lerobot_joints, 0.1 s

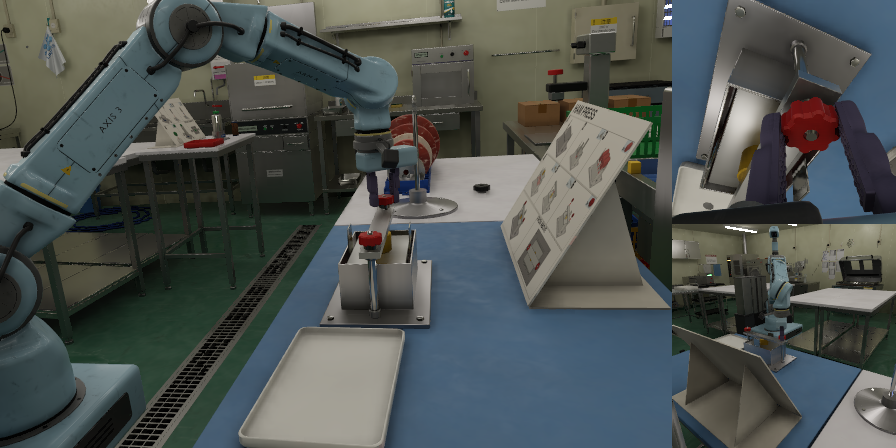R joints 45 40 -4 74 -19 77 -106, 472 -439 136, 0 0 -100, 58 -82 0, 31. Torso joints 482. Camera -492 -551 364, 95 19 -27, 17 -98 -8
{"j1.pos": 44.5, "j2.pos": 40.4, "j3.pos": -4.0, "j4.pos": 74.2, "j5.pos": -19.1, "j6.pos": 77.4, "j7.pos": -105.6, "grip.pos": 42, "t1.pos": 482.1}

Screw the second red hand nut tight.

{"j1.pos": 39.4, "j2.pos": 41.4, "j3.pos": -12.4, "j4.pos": 73.2, "j5.pos": -13.4, "j6.pos": 78.5, "j7.pos": -82.8, "grip.pos": 31, "t1.pos": 482.3}
